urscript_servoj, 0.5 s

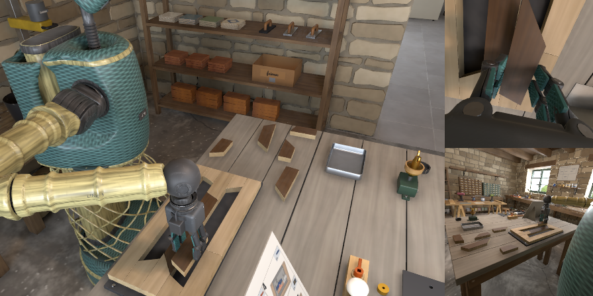R joints 153 78 29 113 -80 -87 -52, 596 -535 90, 0 1 -100, 98 -18 0, 49. Torso joints 534. Camera 841 -1050 800, -23 78 -58, 96 27 -1
servoj([2.6740, 1.3680, 0.5039, 1.9649, -1.3896, -1.5200, -0.9078])
rq_move(144)
set_torso([0.534])

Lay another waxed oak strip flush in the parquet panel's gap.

servoj([2.6692, 1.3870, 0.4951, 1.9585, -1.4204, -1.5233, -0.9581])
rq_move(171)
